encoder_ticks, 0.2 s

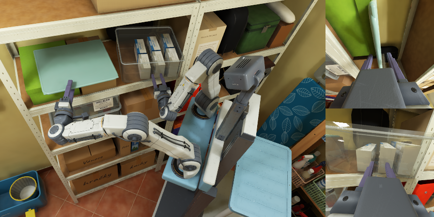R joints -58 12 136 -69 102 150, 567 -145 1460, 55 -84 0, -84 -55 0, 33. L joints 21 42 70 91 88 -22, 870 148 1521, 39 -92 0, 0 0 100, 43. Torso joints 976. Camera 337 713 2330, 12 -61 -79, -93 -34 12
1392,2187,3595,1265,3214,3759,33,2283,2524,2847,3084,3048,1795,43,976

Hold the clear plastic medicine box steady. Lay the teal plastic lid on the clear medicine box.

1408,2193,3587,1256,3210,3755,33,2273,2530,2838,3088,3038,1799,3,976
